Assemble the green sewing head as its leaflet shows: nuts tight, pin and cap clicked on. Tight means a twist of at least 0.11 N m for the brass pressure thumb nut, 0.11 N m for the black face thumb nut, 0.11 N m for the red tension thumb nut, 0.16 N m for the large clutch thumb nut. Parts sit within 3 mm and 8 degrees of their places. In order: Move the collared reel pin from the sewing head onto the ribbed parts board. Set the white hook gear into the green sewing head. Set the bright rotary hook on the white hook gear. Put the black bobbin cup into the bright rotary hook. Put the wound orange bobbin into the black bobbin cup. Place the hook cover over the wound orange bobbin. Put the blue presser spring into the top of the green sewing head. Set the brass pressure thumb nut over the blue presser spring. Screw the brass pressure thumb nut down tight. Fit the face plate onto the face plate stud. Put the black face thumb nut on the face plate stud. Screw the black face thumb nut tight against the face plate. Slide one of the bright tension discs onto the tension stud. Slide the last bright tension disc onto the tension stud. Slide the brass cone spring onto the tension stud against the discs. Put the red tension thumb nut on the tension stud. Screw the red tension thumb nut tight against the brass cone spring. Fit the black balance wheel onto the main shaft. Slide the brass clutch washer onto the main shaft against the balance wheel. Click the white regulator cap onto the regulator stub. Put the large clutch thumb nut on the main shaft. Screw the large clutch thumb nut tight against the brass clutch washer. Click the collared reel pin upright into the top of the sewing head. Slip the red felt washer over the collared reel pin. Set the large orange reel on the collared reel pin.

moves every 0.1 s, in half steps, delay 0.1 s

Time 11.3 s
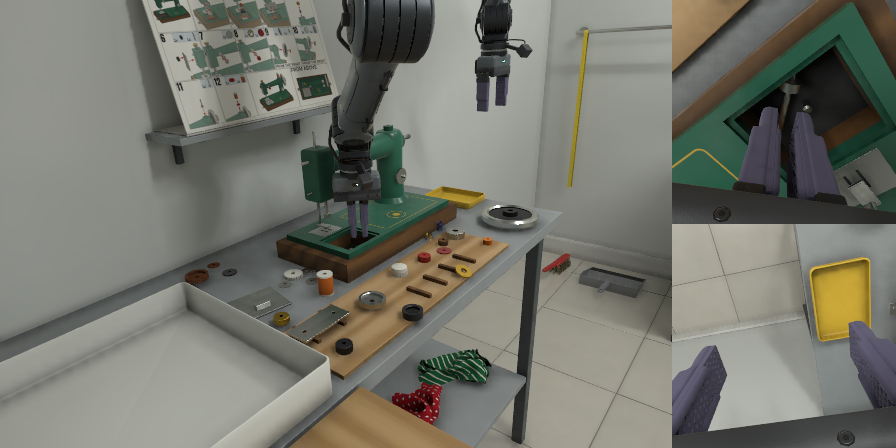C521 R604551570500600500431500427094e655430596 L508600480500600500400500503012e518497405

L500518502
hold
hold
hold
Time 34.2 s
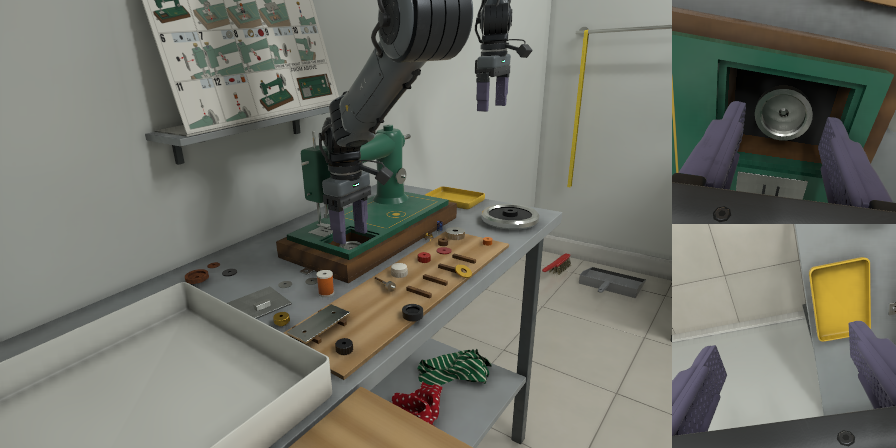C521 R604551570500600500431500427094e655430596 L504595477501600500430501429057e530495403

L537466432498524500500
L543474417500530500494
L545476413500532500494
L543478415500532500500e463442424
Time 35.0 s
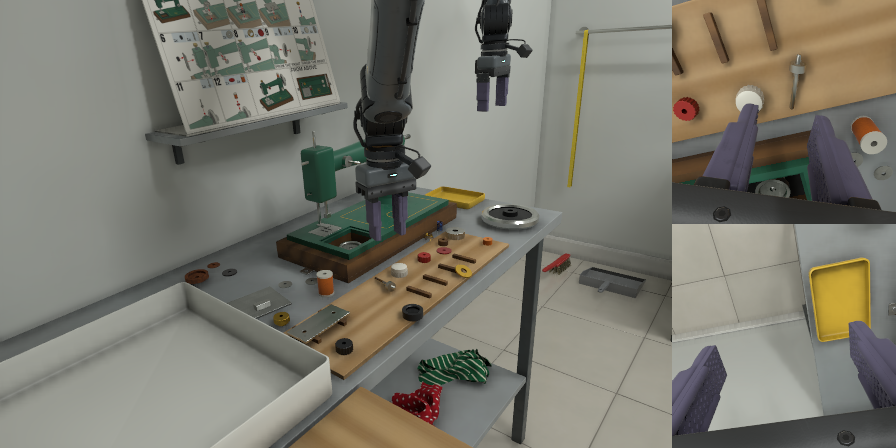C521 R604551570500600500431500427094e655430596 L522585441501600500405500468037e518472372

L523520413500530500500
L516532412500530500500
L509536419500530500500
L505542437500524500500
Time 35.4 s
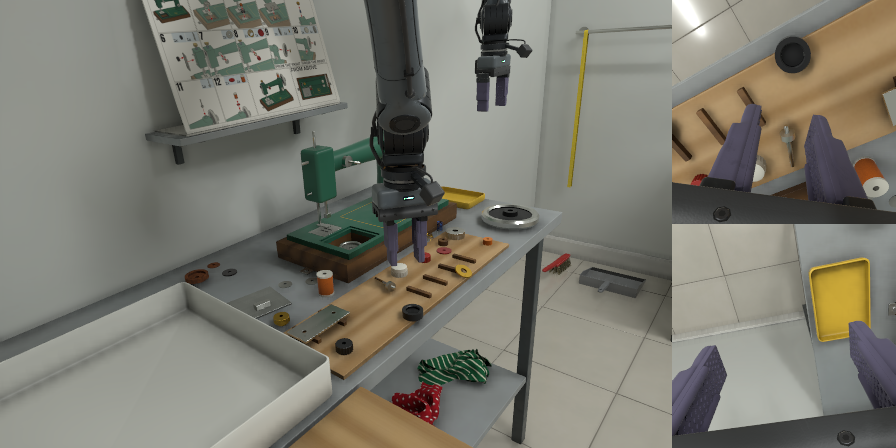C521 R604551570500600500431500427094e655430596 L525591422500600500400500491035e511465368

L504550461500512500500
L504542481500504500500
L501520494
hold
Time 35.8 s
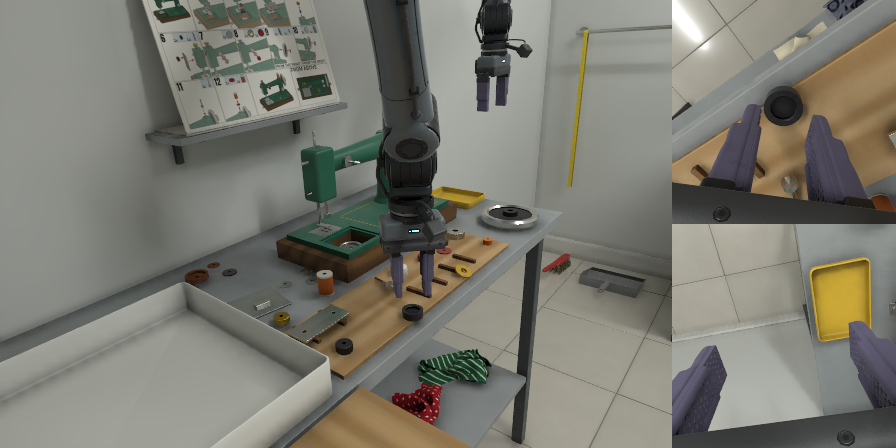C521 R604551570500600500431500427094e655430596 L526599417500600500400500497035e512468370

hold
hold
L500500500500500500514
hold
hold
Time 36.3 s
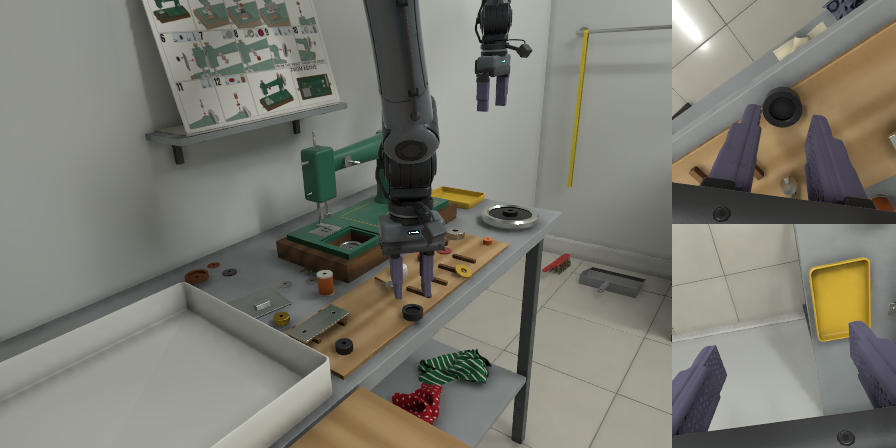C521 R604551570500600500431500427094e655430596 L526599417500600500400500497036e512468370

hold
hold
hold
L502510502
L502530504
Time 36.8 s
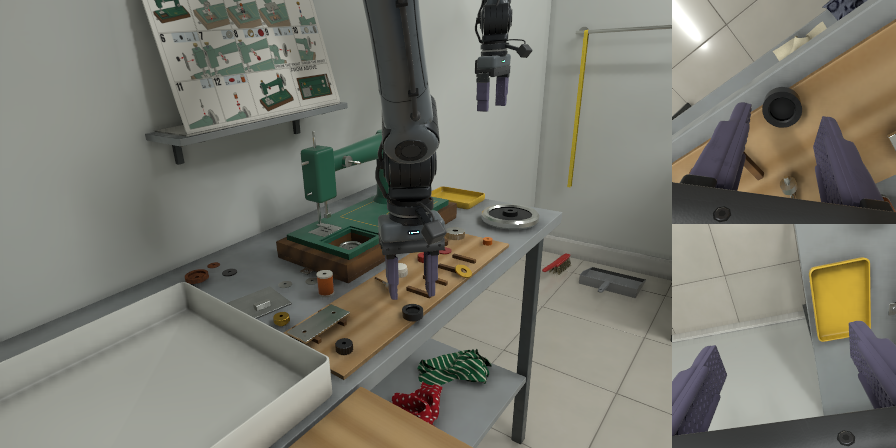C521 R604551570500600500431500427094e655430596 L526599417500600500400500497049e513469370

L502540504
L502538502
L500526500
hold
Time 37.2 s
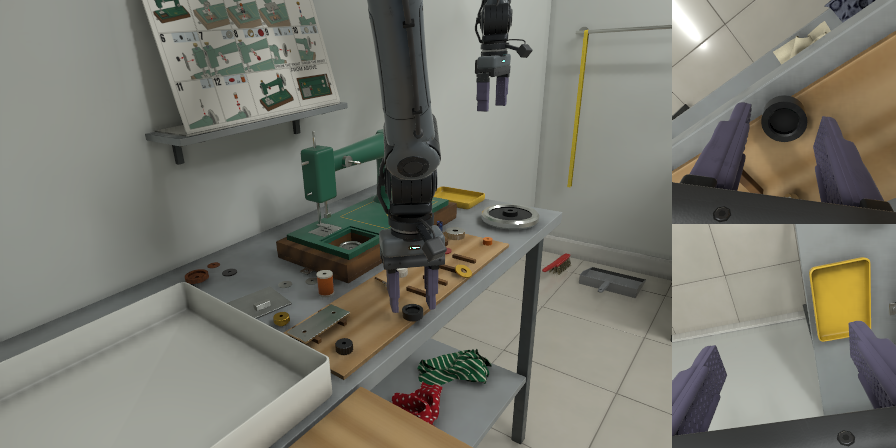C521 R604551570500600500431500427094e655430596 L526607417500600500400500497049e515474374

hold
L500498500500500500494
L500500500
hold
hold
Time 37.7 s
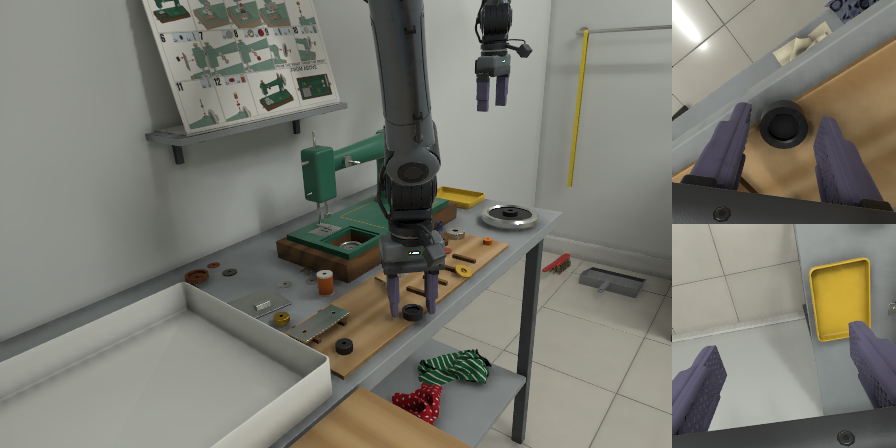C521 R604551570500600500431500427094e655430596 L526608417500600500400500497049e515474374

hold
L500500500500500500494
hold
L500500500500500500494
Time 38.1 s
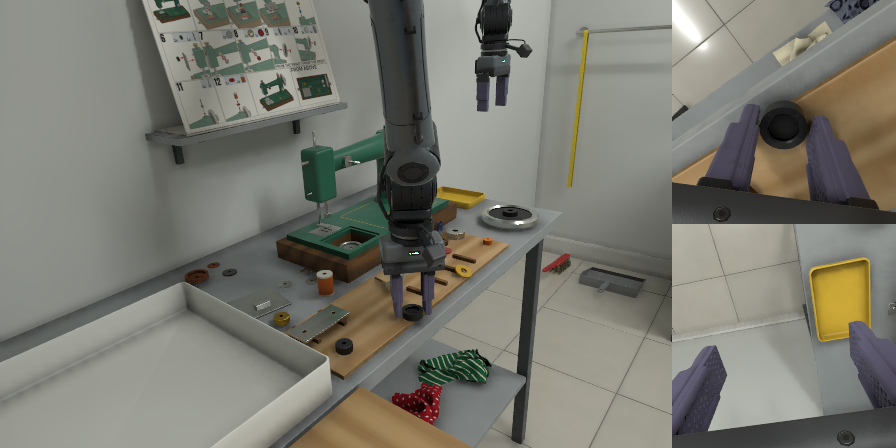C521 R604551570500600500431500427094e655430596 L526608417500600500400500497037e515474374

hold
L500500500500500500494
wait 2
L500496500
L500472500
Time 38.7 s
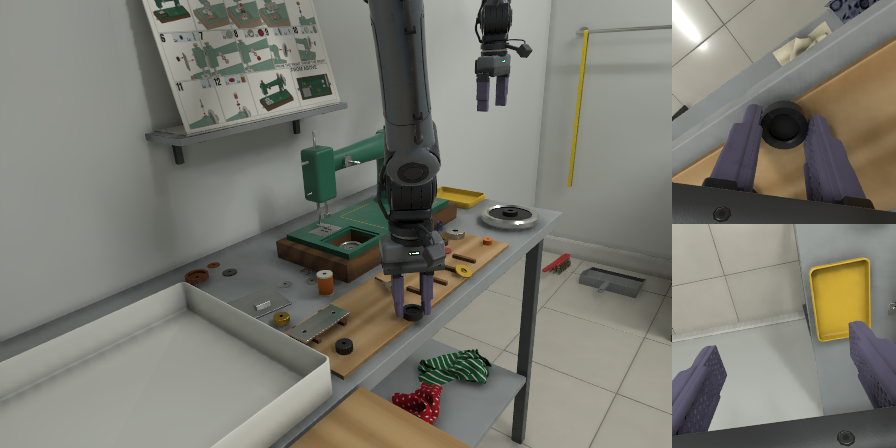C521 R604551570500600500431500427094e655430596 L526608417500600500400500497034e515474374

L499450506500498500500
L489448523500490500500
L481456548500482500500
L472464576500474500500
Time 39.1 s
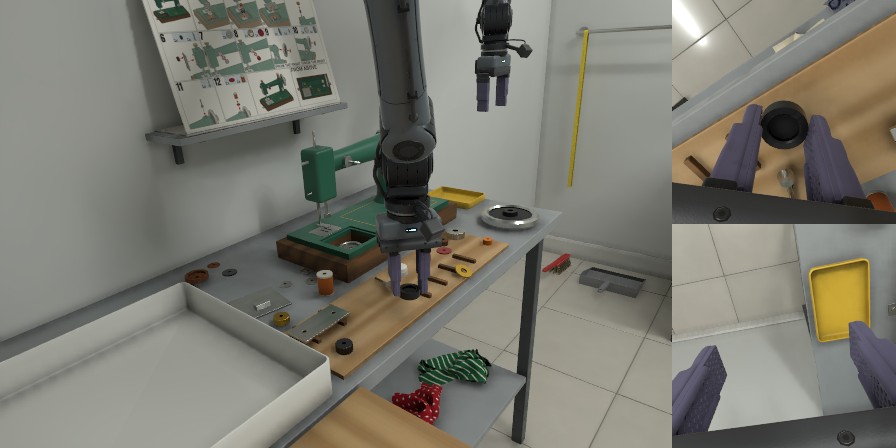C521 R604551570500600500431500427094e655430596 L524597423500600500401500489034e513469371

L468472592500466500500
L463476599500464500500
L463478599500464500500
L463480599500464500500
